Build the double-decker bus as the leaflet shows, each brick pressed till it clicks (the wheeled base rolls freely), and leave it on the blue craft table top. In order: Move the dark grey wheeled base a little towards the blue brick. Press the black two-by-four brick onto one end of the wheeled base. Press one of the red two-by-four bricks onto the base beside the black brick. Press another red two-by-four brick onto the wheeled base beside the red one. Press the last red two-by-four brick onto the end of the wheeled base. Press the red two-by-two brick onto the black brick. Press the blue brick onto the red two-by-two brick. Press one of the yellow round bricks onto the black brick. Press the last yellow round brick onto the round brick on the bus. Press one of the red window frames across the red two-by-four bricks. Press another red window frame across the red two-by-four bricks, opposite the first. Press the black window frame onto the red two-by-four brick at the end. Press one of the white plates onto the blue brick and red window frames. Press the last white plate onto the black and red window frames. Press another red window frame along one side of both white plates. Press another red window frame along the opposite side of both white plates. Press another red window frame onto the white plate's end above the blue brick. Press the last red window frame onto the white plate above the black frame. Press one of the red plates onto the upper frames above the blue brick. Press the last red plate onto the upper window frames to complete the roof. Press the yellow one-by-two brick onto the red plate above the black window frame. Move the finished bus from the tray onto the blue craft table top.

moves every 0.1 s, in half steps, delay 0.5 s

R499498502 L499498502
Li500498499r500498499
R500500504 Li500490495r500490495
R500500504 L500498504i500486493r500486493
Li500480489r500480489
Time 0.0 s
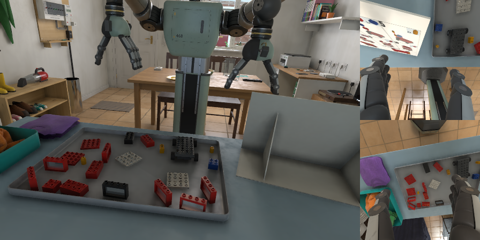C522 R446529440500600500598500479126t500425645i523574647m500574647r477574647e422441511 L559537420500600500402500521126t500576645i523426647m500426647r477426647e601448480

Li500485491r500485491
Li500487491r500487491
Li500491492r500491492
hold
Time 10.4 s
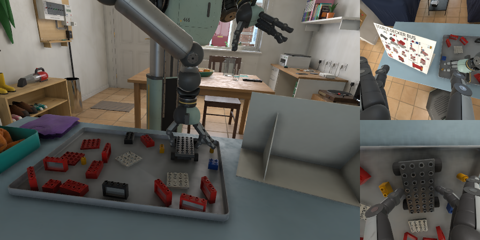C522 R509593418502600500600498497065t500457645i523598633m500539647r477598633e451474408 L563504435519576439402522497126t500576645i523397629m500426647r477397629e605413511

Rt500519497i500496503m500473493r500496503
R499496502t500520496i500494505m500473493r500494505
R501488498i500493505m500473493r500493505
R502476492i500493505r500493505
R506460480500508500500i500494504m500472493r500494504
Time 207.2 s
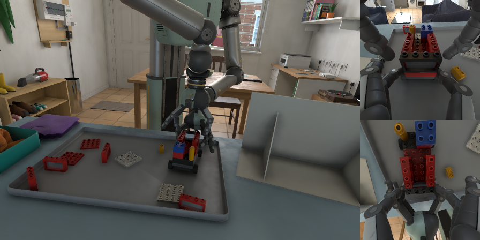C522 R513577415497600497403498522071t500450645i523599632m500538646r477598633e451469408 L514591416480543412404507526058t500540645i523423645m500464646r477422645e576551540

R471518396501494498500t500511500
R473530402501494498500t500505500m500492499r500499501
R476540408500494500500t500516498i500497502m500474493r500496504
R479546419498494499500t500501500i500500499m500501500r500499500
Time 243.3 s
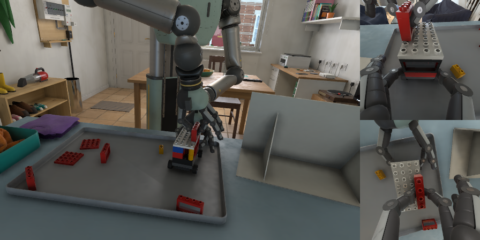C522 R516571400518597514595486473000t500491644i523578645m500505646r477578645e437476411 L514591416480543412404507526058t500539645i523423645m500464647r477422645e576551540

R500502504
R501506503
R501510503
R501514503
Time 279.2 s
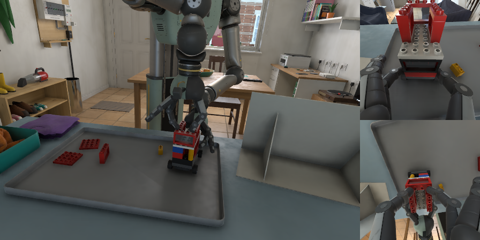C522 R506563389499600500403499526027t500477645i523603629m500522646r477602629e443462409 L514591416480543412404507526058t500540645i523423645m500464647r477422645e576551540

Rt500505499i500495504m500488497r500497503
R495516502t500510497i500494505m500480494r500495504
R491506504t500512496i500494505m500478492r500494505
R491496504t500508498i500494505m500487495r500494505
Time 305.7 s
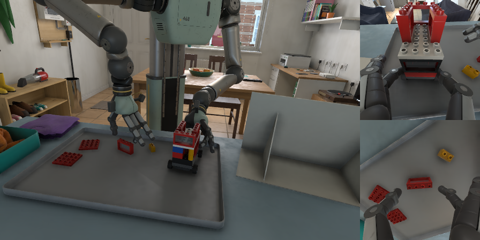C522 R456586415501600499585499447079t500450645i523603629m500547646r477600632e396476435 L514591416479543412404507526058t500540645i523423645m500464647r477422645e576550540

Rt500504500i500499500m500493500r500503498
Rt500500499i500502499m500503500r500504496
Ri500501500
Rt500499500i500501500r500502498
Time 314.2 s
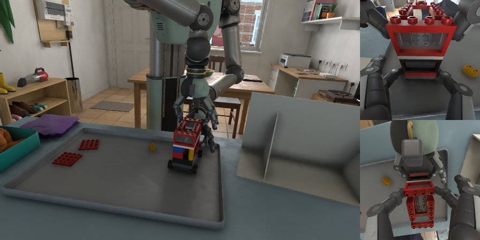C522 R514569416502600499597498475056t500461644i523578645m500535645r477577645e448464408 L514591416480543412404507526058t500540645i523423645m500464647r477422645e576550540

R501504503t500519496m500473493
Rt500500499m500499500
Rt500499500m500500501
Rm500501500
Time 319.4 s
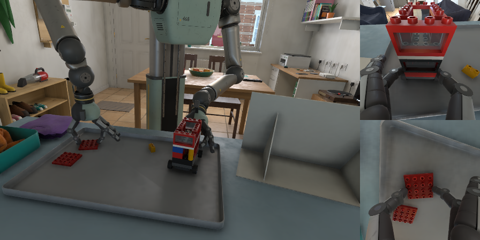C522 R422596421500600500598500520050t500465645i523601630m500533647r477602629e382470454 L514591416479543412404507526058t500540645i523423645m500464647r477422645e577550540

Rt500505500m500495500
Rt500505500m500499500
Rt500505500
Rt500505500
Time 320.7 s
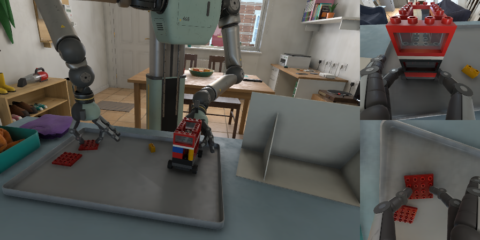C522 R422596421500600500598500520035t500474645i523599633m500527647r477599633e382470454 L514591416479543412404507526058t500540645i523423645m500464647r477422645e577550540

R576444479500468500500t500507498i500496502m500488497r500496502
R587442476500466500500t500506498i500498501m500489497
R593444474500466500500i500500499r500497502
R593448474500466500500i500498501r500496502
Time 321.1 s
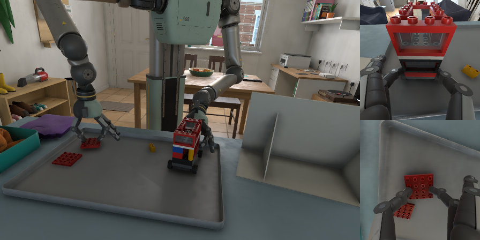C522 R426591420500600500597500525035t500474645i523591639m500527647r477591638e382470454 L514591416480543412404507526058t500540645i523423645m500464647r477422645e577550540

R595450473500466500500i500497502
R594452473500466500500i500495503r500498501
R594452473500466500500i500497501r500498501
R595450473500466500500e576484434
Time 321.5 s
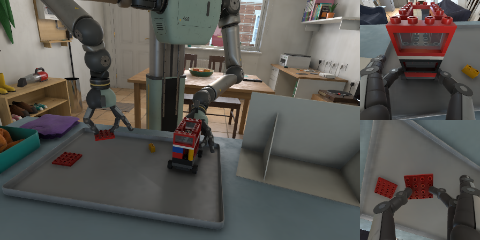C522 R443579415501600500588499547035t500474645i523586641m500527647r477586641e388470444 L514591416479543412404507526058t500540645i523423645m500464647r477422645e577550540

R594452475500466500500e577478439
R595454473498466499500i500499501e583470446
R597456474500466500500e590458450 Le498502499
R600462474500466500500e599442455
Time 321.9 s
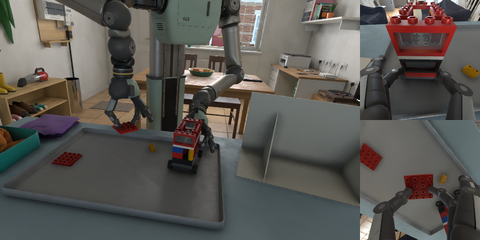C522 R464569408501600500573499568035t500473645i523583643m500527647r477583643e401470429 L514591416480543412404507526058t500540645i523423645m500464647r477422645e577550540

R595470473500468500500e600448465
R583486476498468499500e588468474
R568506482498470499500i500501499r500499500e569496480
R541518490500480500500t500507498m500488497e548510487
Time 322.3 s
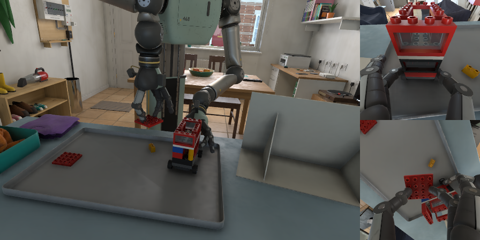C522 R484559402501600500553499585035t500473645i523582643m500527647r477582643e420463417 L514590416480543412404507526058t500540645i523423645m500464647r477422645e576549540

R522520496i500500499m500489497r500498500e529508493
R509512500i500499500r500499500
R501504503
hold
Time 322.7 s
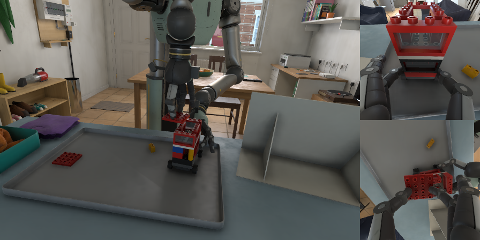C522 R504555396500600500531500595035t500473645i523581644m500527647r477582644e438456411 L514591416479543412404507526058t500540645i523423645m500464647r477422645e576550540

hold
hold
hold
R502506505
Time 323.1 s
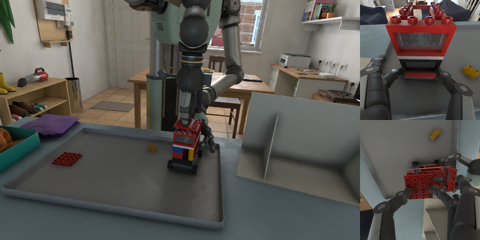C522 R508558395500600501525499597035t500474645i523581644m500527647r477580644e442457410 L514591416479543412404507526058t500539645i523423645m500464647r477422645e576550541

R503512506497500501500
R502512505
R503508504
R501506503
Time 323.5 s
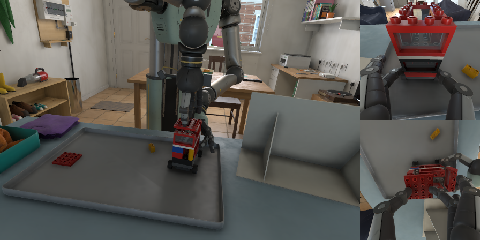C522 R508559395500600501525499597035t500474645i523581644m500527647r477580644e442457410 L514591416479543412404507526058t500539645i523423645m500464647r477422645e576550541

hold
R496500503
hold
R499500502
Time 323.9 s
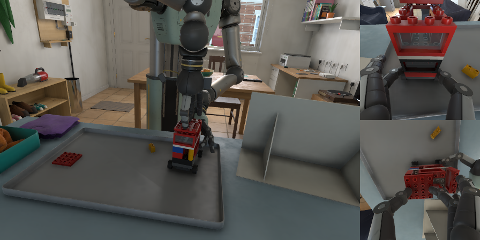C522 R508561395500600500525500597035t500474645i523580644m500527647r477580644e443458410 L514591416479543412404507526058t500539645i523423645m500464647r477422645e576550541

R500500500t500508498i500499501m500487497r500500501
R504500502t500507498m500488497r500499501
R505500503t500508498i500498501m500486496
R503500506t500510498m500484496
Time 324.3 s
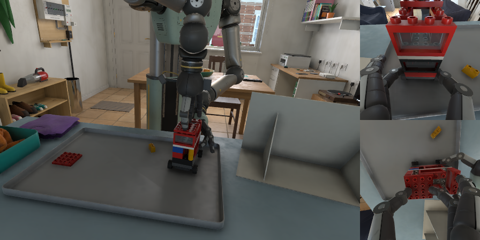C522 R508562395500600500525500597035t500473645i523580644m500527647r477580644e443458410 L514591416480543412404507526058t500539645i523423645m500464647r477422645e576550541

R501500507t500511497m500482495r500499500
R500502504t500513497i500499500m500481494
R497502501t500515496m500479493r500499500
R499504502
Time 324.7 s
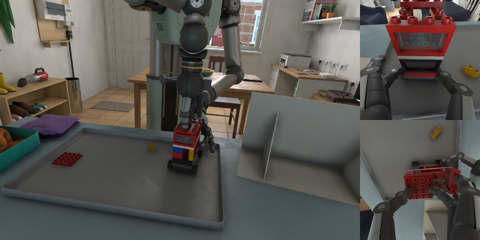C522 R508562395500600500525500597035t500473645i523580644m500527647r477579645e443459409 L514591416480543412404507526058t500539645i523423645m500464647r477422645e576550540

R501508503
R501514503
R501522503
R501528503
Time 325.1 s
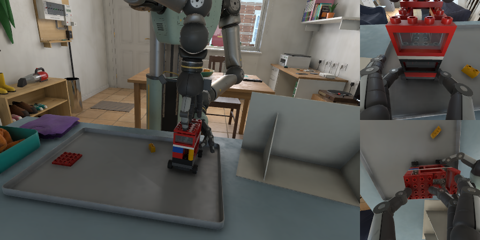C522 R508562395500600499525501597035t500473645i523578645m500526647r477578645e443459410 L514591416479543412404507526058t500539645i523423645m500464647r477422645e576550541

R501530503
R501532503
R499534502
R500536500
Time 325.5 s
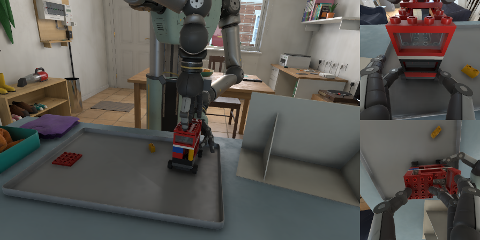C522 R508563395500600499525501597035t500473645i523578645m500526647r477578645e443459409 L514591416480543412404507526058t500539645i523423645m500464647r477422645e576550540

R500532500
R499522502
R501512503
R501506503
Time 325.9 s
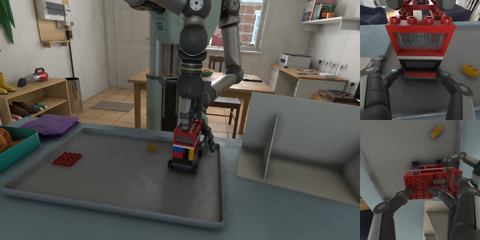C522 R508563395500600499525501597036t500474645i523578645m500527646r477578645e444460409 L514591417480543412404507526058t500539645i523423645m500464647r477422645e576550540

R500500504
hold
hold
hold
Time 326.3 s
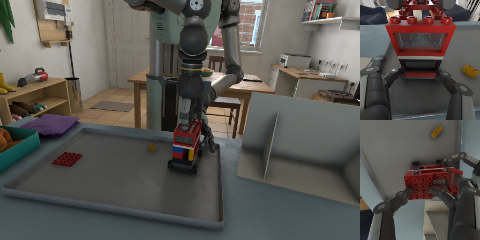C522 R508563395500600499525501597036t500474644i523578645m500527646r477578645e444460409 L514591416480543412404507526058t500539645i523423645m500464647r477422645e576550540

hold
hold
Rt500513496
Rt500508498i500507497m500485496r500507497
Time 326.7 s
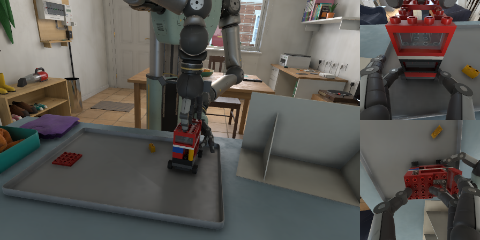C522 R508563395500600499525501597035t500474645i523578645m500527646r477578645e443460409 L514591416480543412404507526058t500539645i523423645m500464647r477422645e576550540

Rt500499499i500514493m500497499r500514493
Rt500492500i500518489m500505500r500518489
Rt500491500m500507500
Rt500491501i500513491m500509501r500513491
R501500503t500492501i500508494m500507501r500508494
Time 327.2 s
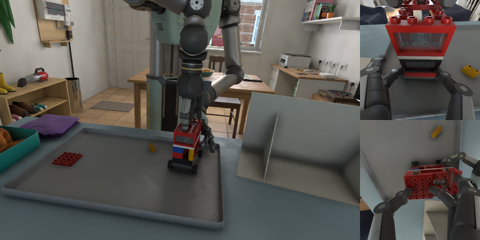C522 R508563395500600499525501597035t500474645i523579644m500527647r477579644e443460409 L514591416480543412404507526058t500539645i523423645m500464647r477422645e576550540

Rt500496500i500506496m500507501r500506496
R500498504t500499500m500507501
R494490503t500501500i500501499m500501500r500501499
R485480503m500497500
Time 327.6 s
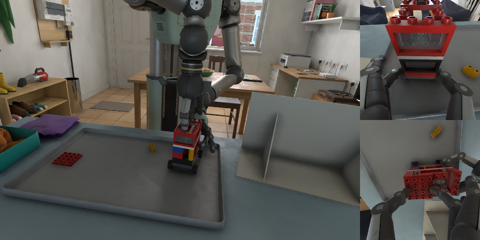C522 R508563395500600499525501597047t500466645i523599632m500530646r477599632e443460409 L514591416480543412404507526058t500539645i523423645m500464647r477422645e576550540

R467476503t500505499i500499500m500490498r500499500
R444480502t500501500i500502498m500499500r500502498
R421494504500498500500i500504497m500501500r500504496e435494520
R407506505i500503498r500503498e422500527
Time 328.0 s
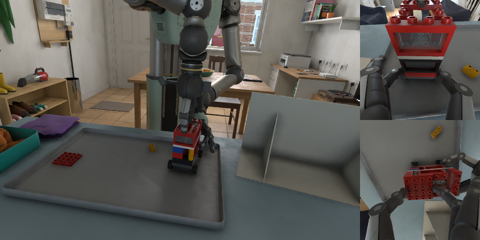C522 R508563395500600500525500597055t500464645i523601630m500536647r477601630e442459410 L514591416480543412404507526058t500539645i523423645m500464647r477422645e576550541

R400516506500498500500i500503497m500501500r500503498
R401522504500496500500r500503497
R403526503i500502498r500502498
R402528505501498503500r500502498
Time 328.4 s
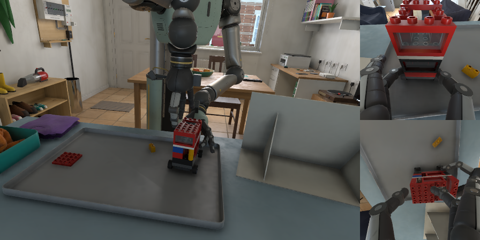C522 R494560395500600500524500597050t500466645i523601631m500533647r477599632e431458413 L514591416480543412404507526058t500539645i523423645m500464647r477422645e576550540

R401528507501496503500r500503497
R405528504
R405528504500498500500
R402528505500498500500
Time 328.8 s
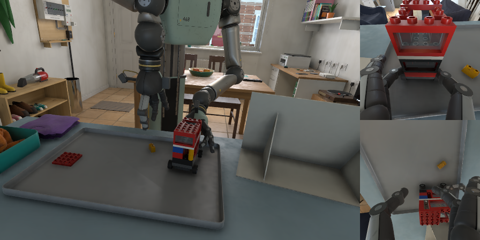C522 R472565396500600500522500597050t500465645i523600631m500533647r477600631e413462421 L514591416480543412404507526058t500539645i523423645m500464647r477422645e576550541

R401528504500498500500
R402528505500498500500
R402530505499496502500
R406530502
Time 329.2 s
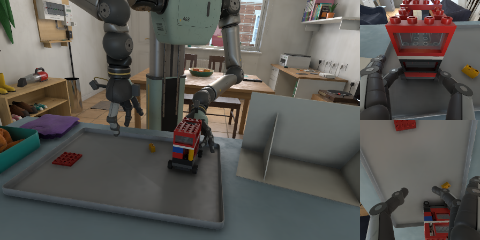C522 R454571396500600500520500598050t500465645i523601631m500533647r477600631e398467432 L514591416480543412404507526058t500539645i523423645m500464647r477422645e576550541

R410530504500498500500
R424526503498498499500
R444522504
R464516504499498502500
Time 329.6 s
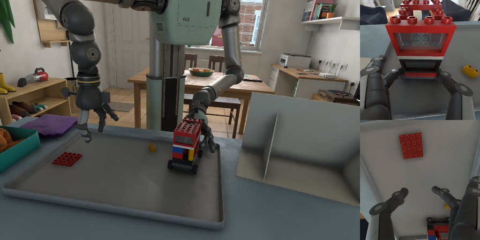C522 R430578397500600500518500598050t500465645i523601631m500533647r477600631e388471444 L514591416480543412404507526058t500539645i523423645m500464647r477422645e576550541

R483508502
R495502502
hold
R501498503
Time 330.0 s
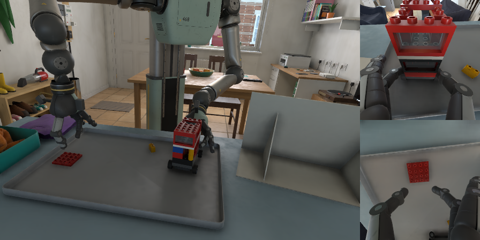C522 R416583397500600500517500599050t500465645i523601631m500533647r477600631e384472451 L514591416480543412404507526058t500539645i523423645m500464647r477422645e576550541

hold
hold
R501510503
R503524504
R503534504
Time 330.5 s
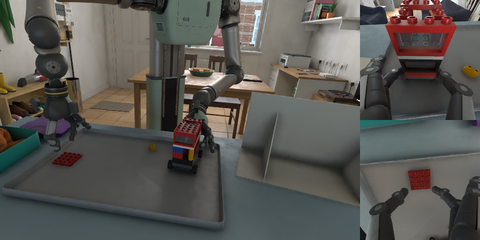C522 R413585397499600500516500599050t500465645i523601631m500533647r477600631e383472451 L514591416480543412404507526058t500539645i523423645m500464647r477422645e576550541

R503538504
R501532503
R501524503
R501514503
R501506503
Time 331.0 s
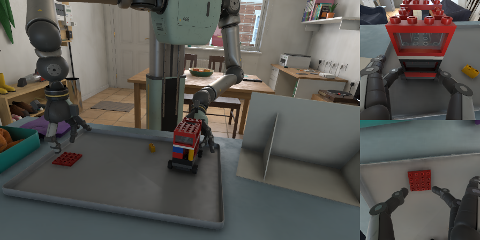C522 R414589397499600500516500599050t500465645i523601631m500533647r477600631e385472449 L514591416480543412404507526058t500539645i523423645m500464647r477422645e576550541

R501500503
hold
hold
Rt500502500i500502498m500498500r500502498
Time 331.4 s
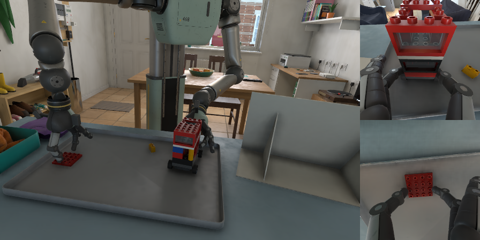C522 R414596397499600500516500599050t500465645i523601631m500533647r477600631e388472445 L514591416480543412404507526058t500539645i523423645m500464647r477422645e576550541

Rt500505500m500495500
hold
Rt500505500i500502498m500495500r500503497
Rt500505500m500495500
Rt500505500m500495500
Rt500505500m500495500
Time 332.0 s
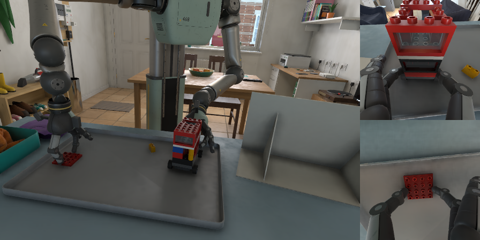C522 R414596397499600500516500599048t500467645i523601631m500532647r477600632e388472445 L514591416480543412404507526058t500539645i523423645m500464647r477422645e576550541

Rt500506500m500499500
Rt500506500
Rt500506500
Rt500502499m500497499
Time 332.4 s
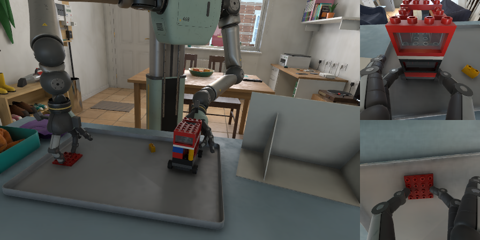C522 R414596397499600500516500599040t500471645i523600631m500528647r477599632e388472445 L514591416480543412404507526058t500539645i523423645m500464647r477422645e576550541

Rt500506498i500501499m500489497r500502498
Rt500510496i500498502m500481494r500499501
Rt500514495i500495504m500477493r500496503
R501498503i500493505r500494504
R505490503i500493505r500494505
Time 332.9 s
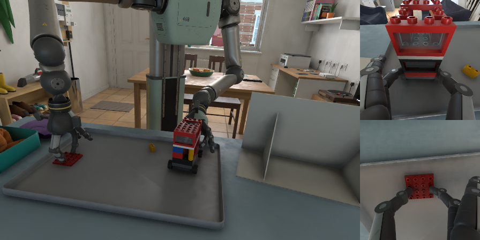C522 R414596397499600500516500599035t500475645i523600632m500528647r477599633e387472445 L514591416480543412404507526058t500539645i523423645m500464647r477422645e576550541

R514480503500498500500t500512496i500493505m500481494r500493504
R530466507500490500500t500508498i500493504m500487497r500493504e496492503
R546454511500480500500t500506498i500494504m500489497r500494504e497492501
R561448512500472500500r500493504e500494496
R574448514500466500500i500496502e506498489
R580450515500464500500i500498501r500497501e512496481
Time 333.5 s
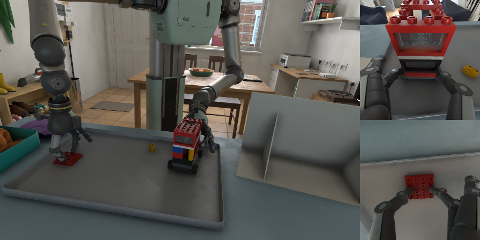C522 R415595397499600500516500599035t500475645i523592638m500528647r477592637e387472445 L514591416480543412404507526058t500539645i523423645m500464647r477422645e576550541

R585452515500462500500r500498501
R586454514500462500500t500507498i500499500r500498501
R587458514500464500500
R586460516501464498500
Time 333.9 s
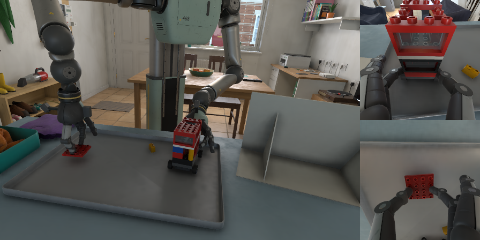C522 R426586399500600500499500600035t500475645i523586642m500528647r477584642e387471446 L514591416480543412404507526058t500539645i523423645m500464647r477422645e576550541

R586460516501464498500i500498501
R586458516500462500500
R586458516502462501500
R587458514500464500500
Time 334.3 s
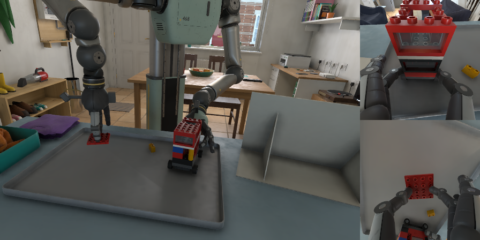C522 R444576402500600499472500596035t500475645i523583643m500528647r477581644e392470439 L514591416480543412404507526058t500539645i523423645m500464647r477422645e576550541

R587460514500464500500
R586460516500464500500
R586458516500464500500e575468456
R588460517501464498500e582452460
